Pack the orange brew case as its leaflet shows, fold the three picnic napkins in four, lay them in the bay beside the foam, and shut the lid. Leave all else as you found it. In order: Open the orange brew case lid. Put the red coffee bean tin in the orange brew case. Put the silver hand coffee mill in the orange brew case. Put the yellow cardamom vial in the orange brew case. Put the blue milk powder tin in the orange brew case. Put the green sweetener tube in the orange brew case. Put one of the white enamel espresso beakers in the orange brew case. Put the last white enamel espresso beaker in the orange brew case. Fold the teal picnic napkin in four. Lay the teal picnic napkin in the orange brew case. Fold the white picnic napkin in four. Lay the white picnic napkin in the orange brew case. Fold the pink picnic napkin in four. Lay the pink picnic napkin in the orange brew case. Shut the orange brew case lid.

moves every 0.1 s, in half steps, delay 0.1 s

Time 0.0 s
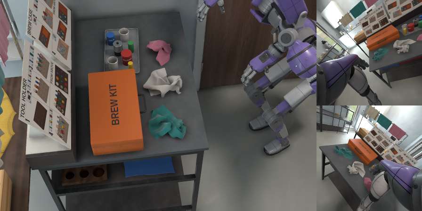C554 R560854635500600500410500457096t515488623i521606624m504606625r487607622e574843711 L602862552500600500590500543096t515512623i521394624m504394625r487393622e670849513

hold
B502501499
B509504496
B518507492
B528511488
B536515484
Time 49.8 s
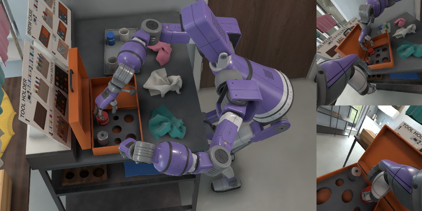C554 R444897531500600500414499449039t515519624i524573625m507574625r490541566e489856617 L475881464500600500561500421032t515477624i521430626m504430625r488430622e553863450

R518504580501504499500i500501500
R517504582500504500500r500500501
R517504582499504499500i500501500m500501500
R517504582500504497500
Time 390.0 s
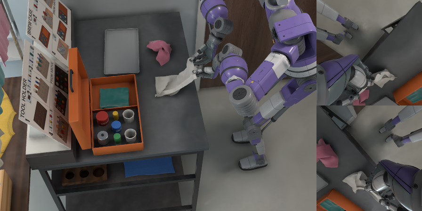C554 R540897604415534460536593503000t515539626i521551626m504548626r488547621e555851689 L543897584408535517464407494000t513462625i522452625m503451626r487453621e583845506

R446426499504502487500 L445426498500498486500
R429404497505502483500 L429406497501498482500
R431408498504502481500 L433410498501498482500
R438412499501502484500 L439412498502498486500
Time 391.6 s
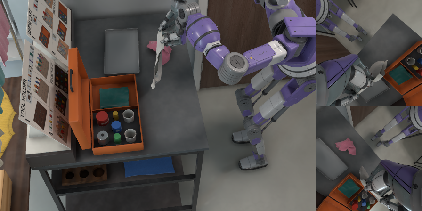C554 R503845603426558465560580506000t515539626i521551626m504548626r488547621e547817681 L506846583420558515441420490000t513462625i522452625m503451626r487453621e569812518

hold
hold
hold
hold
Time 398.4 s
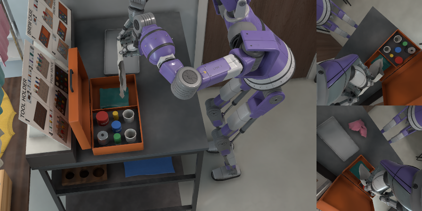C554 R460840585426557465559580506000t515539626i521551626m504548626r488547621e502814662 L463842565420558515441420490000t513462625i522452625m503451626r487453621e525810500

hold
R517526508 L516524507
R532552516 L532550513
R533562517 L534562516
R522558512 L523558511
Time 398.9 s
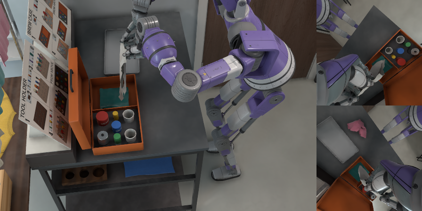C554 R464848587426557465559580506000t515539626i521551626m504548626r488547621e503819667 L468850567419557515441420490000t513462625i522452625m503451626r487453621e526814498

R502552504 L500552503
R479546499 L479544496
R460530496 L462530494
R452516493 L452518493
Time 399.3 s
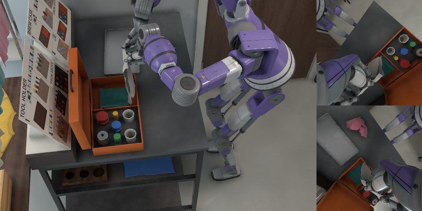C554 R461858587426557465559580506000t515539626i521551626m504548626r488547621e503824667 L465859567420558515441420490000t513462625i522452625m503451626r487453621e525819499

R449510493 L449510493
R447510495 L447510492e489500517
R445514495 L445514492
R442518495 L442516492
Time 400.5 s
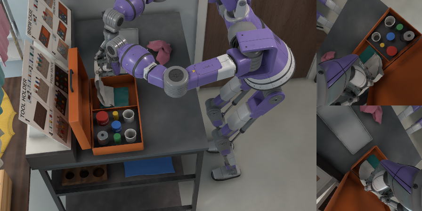C554 R429873583426558464560580506000t515539626i521551626m504548626r488547621e499829649 L433874563420558515441420490000t513462625i522452625m503451626r487453621e516827515

R482572499 L481572496
R494570500 L493570499
R500544500 L500546500e501516501
R500516500
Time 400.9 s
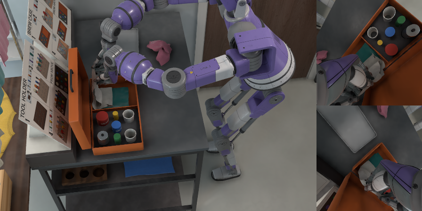C554 R427886582426557465560580506000t515539626i521551626m504548626r488547621e499836646 L431888563420558515441420490000t513462625i522452625m503451626r487453621e516833518

hold
hold
hold
hold
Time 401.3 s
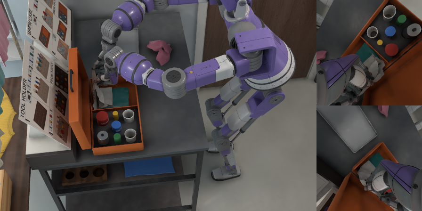C554 R427886582426557465559580506000t515539626i521551626m504548626r488547621e499836646 L431887563420558515441420490000t513462625i522452625m503451626r487453621e516833518

R501500501
hold
R501500501
hold
hold
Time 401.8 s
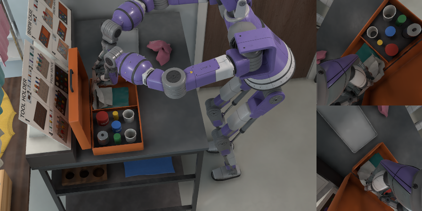C554 R427886583426557465559580506000t515539626i521551626m504548626r488547621e499836647 L431887563420558515441420490000t513462625i522452625m503451626r487453621e516833518

R506476503 L506476500
R511452502 L510454501
R514438502 L514440500
R517440502 L517440502
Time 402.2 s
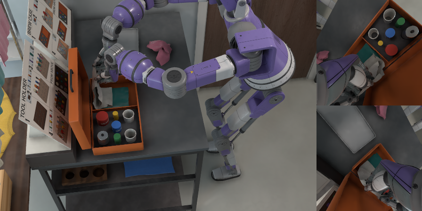C554 R429878583426557465559580506000t515539626i521551626m504548626r488547621e499833649 L433880563419557515441420490000t513462625i522452625m503451626r487453621e516829516

R524440503e499466521 L526440502
R533440506 L533440503
R538438506 L540438504
R541442506 L540442504
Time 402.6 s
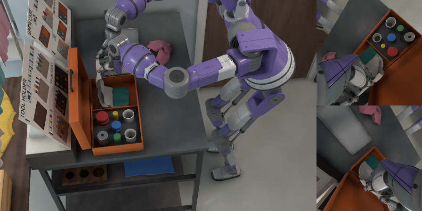C554 R435866584426557465559580506000t515539626i521551626m504548626r488547621e499827654 L439867564419557515441420490000t513462625i522452625m503451626r487453621e518824511

R547450506 L547450506e515470473
R554458510 L554460507e516474471
R558464508 L560462507e517478470
R558468508 L560468507e516482474
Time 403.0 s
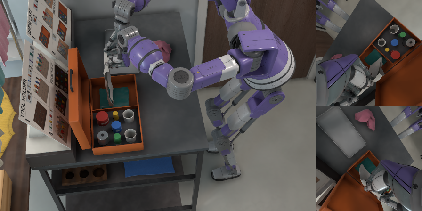C554 R448856585426557465559580506000t515539626i521551626m504548626r488547621e501823660 L451857565419557515441420490000t513462625i522452625m503451626r487453621e521818505

R558476508 L557476507
R555486508 L554486507
R555496508 L554496507
R554496507 L554496507
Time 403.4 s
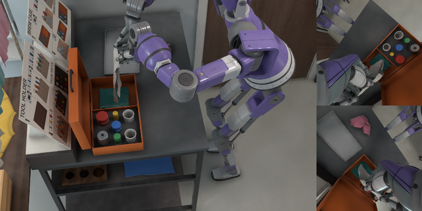C554 R458853587426557465559581506000t515539626i521551626m504548626r488547621e502821665 L461854567419557515441420490000t513462625i522452625m503451626r487453621e524816500

R548500507 L550500505
R540504504 L540502504
R524504503 L523504502
hold
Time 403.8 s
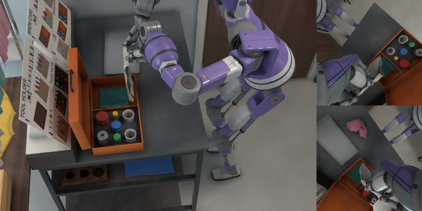C554 R466853588426557465559581506000t515539626i521551626m504548626r488547621e503822668 L469854568419557515441420490000t513462625i522452625m503451626r487453621e526816498

hold
hold
hold
hold
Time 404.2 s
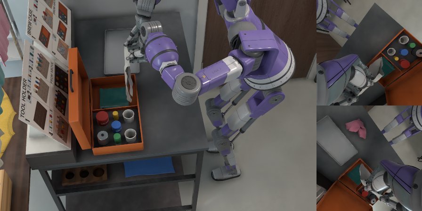C554 R466853588426557465559580506000t515539626i521551626m504548626r488547621e503822668 L469855568420557515441420490000t513462625i522452625m503451626r487453621e526816498

L500500500
hold
hold
hold
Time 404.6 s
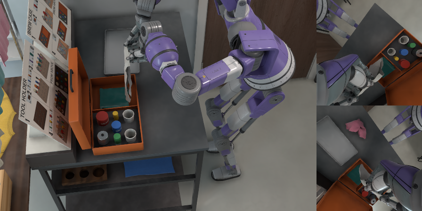C554 R466853588426557465559580506000t515539626i521551626m504548626r488547621e503822668 L469855568420558515441420490000t513462625i522452625m503451626r487453621e526816498

hold
hold
hold
hold
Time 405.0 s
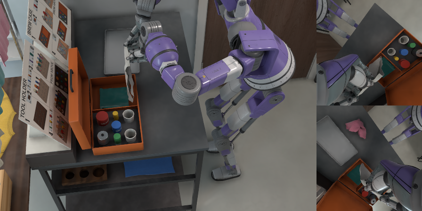C554 R466853588426557465559580506000t515539626i521551626m504548626r488547621e503822668 L469855568420558515441420490000t513462625i522452625m503451626r487453621e526816498

hold
hold
hold
hold
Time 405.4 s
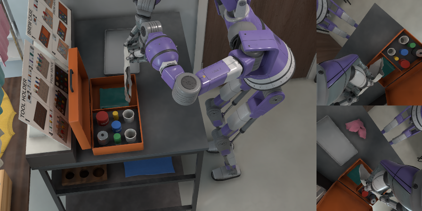C554 R466853588426557465559580506000t515539626i521551626m504548626r488547621e503822668 L469855568420558515441420490000t513462625i522452625m503451626r487453621e526816498

hold
hold
hold
hold
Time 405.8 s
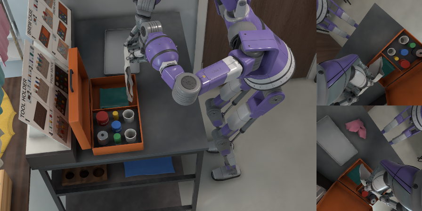C554 R466853588426557465559580506000t515539626i521551626m504548626r488547621e503822668 L469855568420558515441420490000t513462625i522452625m503451626r487453621e526816498

R493516502 L494514500
R487534502 L486530500
R479544502e500516503 L477540501
R470544500 L470542497e495516506
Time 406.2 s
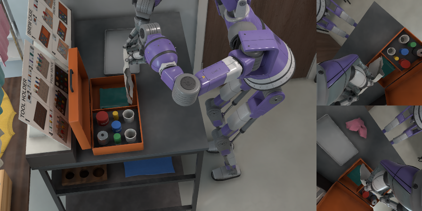C554 R464858588426557465559580506000t515539626i521551626m504548626r488547621e503824668 L467860568420558515441420490000t513462625i522452625m503451626r487453621e525819499

R462540497 L462540494
R452538493 L452538493
R445540492 L445542492
R440542493 L442540492
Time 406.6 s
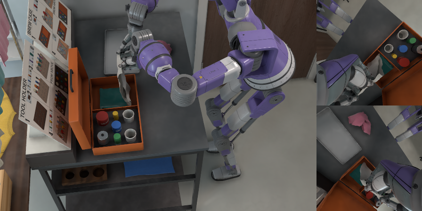C554 R454867587426558465560580506000t515539626i521551626m504548626r488547621e502828665 L457868567420558515441420490000t513462625i522452625m503451626r487453621e523823502

R436546492 L436546492
R430550492 L432550491
R432552491 L430554490
R435556491 L435556491
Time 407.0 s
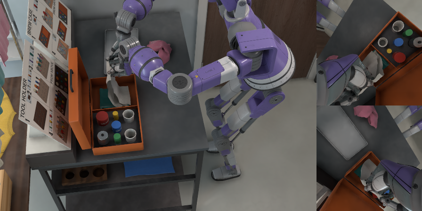C554 R440877585426558465560580506000t515539626i521551626m504548626r488547621e501832658 L444878565420558515440420490000t513462625i522452625m503451626r487453621e519829508

R442558492 L442558492
R450556495 L452554493
R466544495 L466544495
R480530498 L480532498
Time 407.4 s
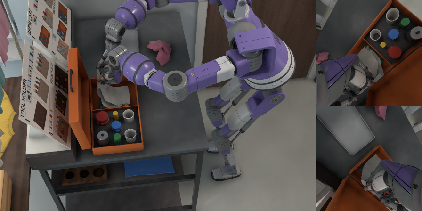C554 R430888584426558465560580506000t515539626i521551626m504548626r488547621e500837650 L434889564420558515440420490000t513462625i522452625m503451626r487453621e517834516

R493516499 L491516497
hold
R500500500
hold
hold
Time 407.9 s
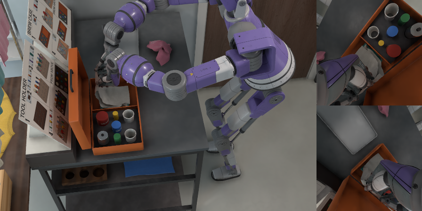C554 R429890583426557465559580506000t515539626i521551626m504548626r488547621e500838649 L433891563420558515441420490000t513462625i522452625m503451626r487453621e516836517

hold
hold
L501498501
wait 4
R510504501500500497500 L511504500e500492492
R521510501501500496500 L521508501500500497500e504494487
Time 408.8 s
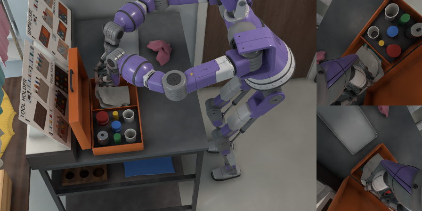C554 R429890583426557465559580506000t515539626i521551626m504548626r488547621e500838649 L433891564420558515441420490000t513462625i522452625m503451626r487453621e517835516

R528514502501500496500 L527510501500500494500
R528514502503502494500 L527512501498500493500
R531520502504500493500 L531518502498500493500
R533522503504500493500 L533522503498500493500
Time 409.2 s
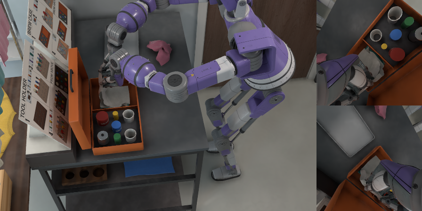C554 R435892584428561466562578506000t515539626i521551626m504548626r488547621e501840651 L438893564422560514438422490000t513462625i522452625m503451626r487453621e518835514

R537524504504500493500e502504513 L537524504498500490500
R537526504504500490500 L537524504498500490500
R534528505504500490500 L534528505500500489500
R533530503504502487500 L531532505500500489500
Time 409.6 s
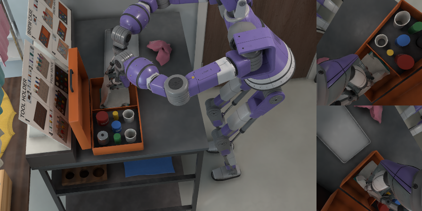C554 R443898585432566467567574509000t515539626i521551626m504548626r488547621e501841654 L446898565425565514433426491000t513462625i522452625m503451626r487453621e519838512

R533532506504502487500 L534534505500498486500
R531532505504502487500 L533532503500498486500
R530534503504502490500 L528534505500498489500
R526536502504502490500 L524536503498498490500
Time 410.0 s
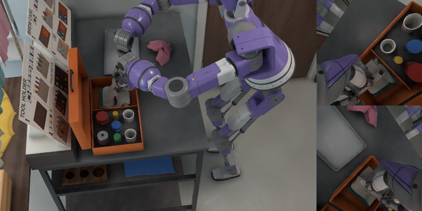C554 R450905586437572470573568510000t515539626i521551626m504548626r488547621e502844654 L453905566432572513427432491000t513462625i522452625m503451626r487453621e520841512

R524538503501502490500 L524536503500498489500
R521534504501502490500 L523532502501498490500
R514522502 L516522501
R506508500
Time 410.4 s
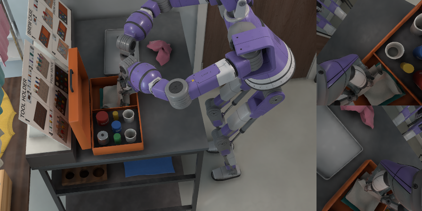C554 R455912586442576472577563510000t515539626i521551626m504548626r488547621e503848653 L458913566437576512423437490000t513462625i522452625m503451626r487453621e520844513

hold
hold
hold
hold
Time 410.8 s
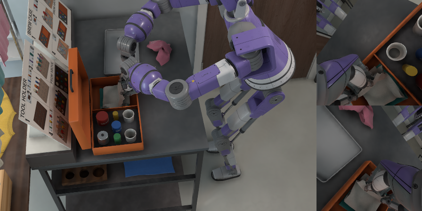C554 R455913586442576472578562510000t515539626i521551626m504548626r488547621e503848653 L458913566437576512423437490000t513462625i522452625m503451626r487453621e520844513

hold
R501504501 L500504500
R504510501 L500508500
Rt501516494i500495498m500499498r499505501 Lt504485495i499504498m501502498r500496501
Rt500502498i500507501m500510500r499511501 Lt503499498i499492501m501492499r500492500
Rt500492498i500508499m500510498r500515501 Lt502508499i500485500m501486499r499481502
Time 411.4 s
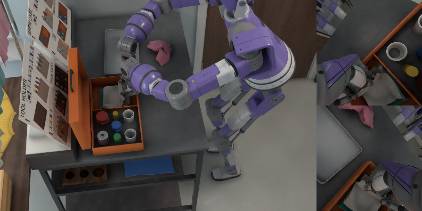C554 R455914586442577472578562510000t515539626i521551626m504550625r487551622e503848654 L458914566437576512423437490000t513462625i521452625m504449626r487450622e520845513

Rt500490498i500515500m500516500r501510500 Lt503509499i499483500m500487499r500485501
Rt500489499i500510498m500510500r500508499 Lt502510500i500486498m500491500r500491500
Rt500494500i500508500r500505499 Lt500504501i500493500r501498499
Rt500498501i500502500 Lt500501500i500499500m500495501
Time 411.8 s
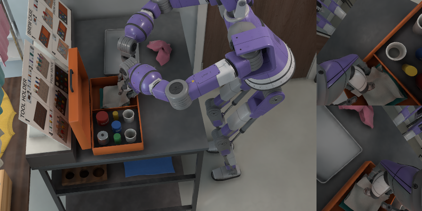C554 R455914586442576472578562510019t515529624i521564625m504562625r487563621e503848654 L458914566437576512423437489020t515471624i521435625m504439624r487436622e520845513

R503502500m500504501 Lm500495501
Rt500501500 Li500501500m500494502
L504500501
R513494501m500504501 L514492502m499494501
R526482502m500505501 L527482503m499494501e502484483
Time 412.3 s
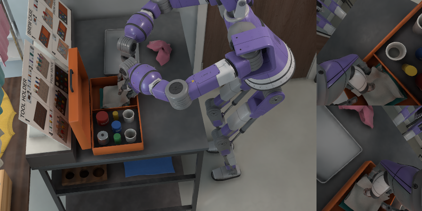C554 R455914586442577472578562510019t515529624i521564625m504563625r488565621e503848654 L458913566437576512423438489020t515471624i521435625m504437625r488435622e520844512

R537470504 L536472506
R538460506m500501500 L538460506m500498500
R541452506m500498499e498474528 L541452506m501502499
R544442506m500497499 L545442504m501504499
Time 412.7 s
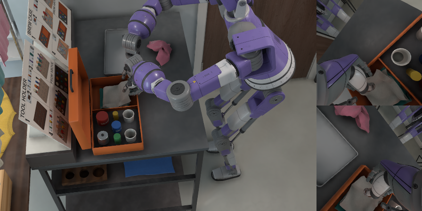C554 R464905587442576472577563510021t515529624i521564625m504567626r488565621e504845660 L466905567436576512423437489022t515471624i521435625m504432626r488435622e522840507

R547438506 L547438506
R544440506 L544440506
R528462505 L528462505
hold
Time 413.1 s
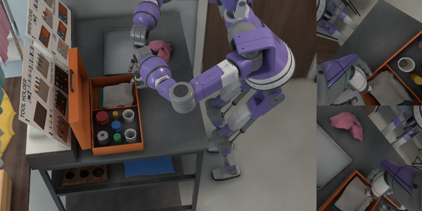C554 R472895589442576472577563510020t515530624i521564625m504565625r488565621e504840665 L475895568436576512423437489021t515471624i521435625m504435625r488435622e524835502

R500500500501500499500
R499500499
hold
hold
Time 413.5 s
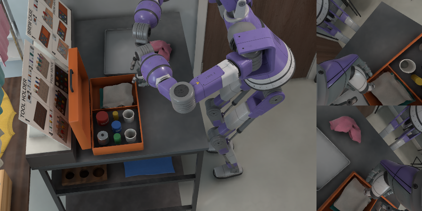C554 R472894589442577473578562510020t515530624i521564625m504565625r488565621e504840664 L475894568437576512423437489021t515471624i521435625m504435625r488435622e523835502

hold
L500500500 B496500500
B486501500
B472503499
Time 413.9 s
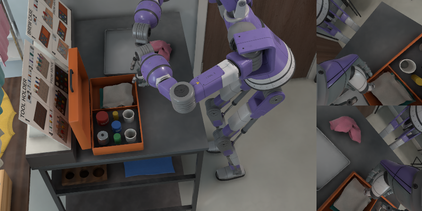C554 R473895589442577473578562510020t515530624i521564625m504565625r488565621e506840665 L475895569437577512422438489021t515471624i521435625m504435625r488435622e526835502

B458505499
B446506499
B439507499
B439507499
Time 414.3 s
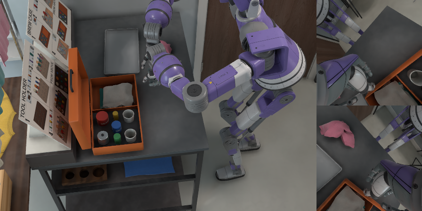C554 R491894589442577473578562510020t515530624i521564625m504565625r488565621e527840665 L494894569437577512423438490021t515471624i521435625m504435625r488435622e546835503

B441507499
B448506499
B460504499
B474502499
